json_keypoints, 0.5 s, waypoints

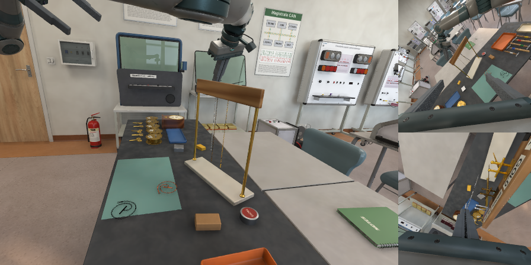R 859 -327 369, 38 40 -83, -88 42 -21, 3. L 522 -7 528, 45 -67 -59, -88 -21 -43, 128. Camera 124 -671 424, 83 46 -33, 50 -86 7
{"right": {"points": [813.2, -374.3, 469.1, 869.3, -331.3, 371.6, 849.3, -321.9, 366.8]}, "left": {"points": [468.1, 73.2, 598.9, 457.3, -22.8, 496.2, 587.0, 7.9, 560.6]}}

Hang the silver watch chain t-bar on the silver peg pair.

{"right": {"points": [807.8, -373.2, 468.0, 856.9, -326.2, 368.6, 838.7, -317.6, 365.8]}, "left": {"points": [467.9, 73.2, 598.8, 457.2, -22.9, 496.3, 586.9, 7.9, 560.7]}}
